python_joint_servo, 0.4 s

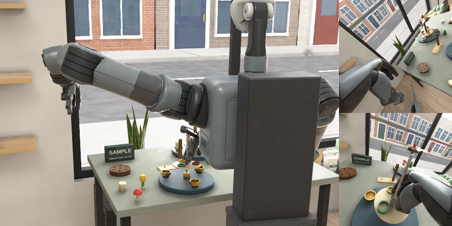R joints 36 20 -77 119 -10 -96 111, 427 107 101, 21 33 -92, 95 -27 12, 9, tips 16 34 123, 25 62 123, 6 58 124, -14 43 56. L joints 70 127 -72 109 126 -52 -22, 458 529 312, 1 0 -100, -96 27 -1, 48, tips 17 -15 124, 26 -79 125, 6 -79 125, -13 -40 67. Torso joints 675. Base. Camera -1097 447 670, 96 -17 -24, -17 -98 1
right.servo_j([0.625, 0.356, -1.351, 2.072, -0.170, -1.670, 1.930])
right.gripper.move(0.009)
right.move_thumb(0.016, 0.034, 0.123)
right.move_index(0.025, 0.062, 0.123)
right.move_middle(0.006, 0.058, 0.124)
right.move_ring(-0.014, 0.043, 0.056)
left.servo_j([1.222, 2.225, -1.265, 1.902, 2.206, -0.899, -0.382])
left.gripper.move(0.048)
left.move_thumb(0.017, -0.015, 0.124)
left.move_index(0.026, -0.079, 0.125)
left.move_middle(0.006, -0.079, 0.125)
left.move_ring(-0.013, -0.040, 0.067)
torso.move(0.675)
base.move(0.000, 0.000, 0.000)

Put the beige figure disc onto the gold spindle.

right.servo_j([0.595, 0.360, -1.384, 2.007, -0.203, -1.605, 1.974])
right.gripper.move(0.000)
right.move_thumb(0.017, 0.041, 0.120)
right.move_index(0.025, 0.060, 0.123)
right.move_middle(0.006, 0.051, 0.121)
right.move_ring(-0.013, 0.042, 0.057)
left.servo_j([1.221, 2.222, -1.265, 1.900, 2.205, -0.898, -0.382])
left.move_index(0.027, -0.079, 0.125)
left.move_middle(0.006, -0.080, 0.125)
left.move_ring(-0.013, -0.040, 0.066)
